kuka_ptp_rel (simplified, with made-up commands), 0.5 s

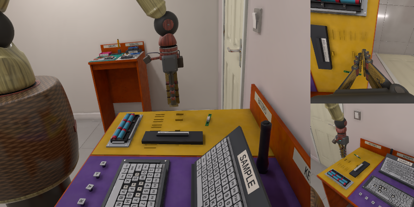R joints 7 22 37 90 1 30 10, 584 -65 66, 2 0 -100, 30 95 1, 1. Torso joints 256. Camera 346 -828 394, 20 90 -39, 96 -25 -11

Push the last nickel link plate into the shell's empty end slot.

PTP_REL {A1 8.69, A2 -11.54, A3 5.15, A4 14.47, A5 -0.99, A6 -7.95, A7 -5.00}
GRIP(0.3)
